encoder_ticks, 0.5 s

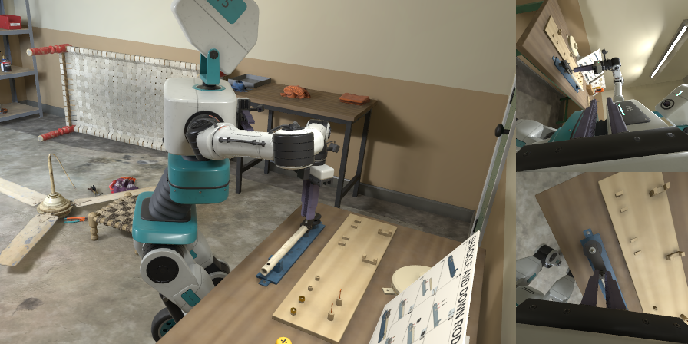R joints 114 58 -113 127 -81 81 44, 356 -231 84, 0 0 -100, 38 -92 0, 14. L joints -23 33 36 140 -45 82 -145, 232 149 240, 5 -100 0, -1 0 100, 24. Torso joints 296. Base. Camera -31 -1369 701, 18 91 -38, 98 -17 6
3348,2706,765,3495,1125,2970,2544,14,1782,2423,2459,3636,1538,2984,394,24,296,0,0,2048

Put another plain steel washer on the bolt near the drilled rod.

3332,2701,735,3498,1093,2937,2551,9,1782,2423,2459,3636,1538,2984,394,24,296,0,0,2048
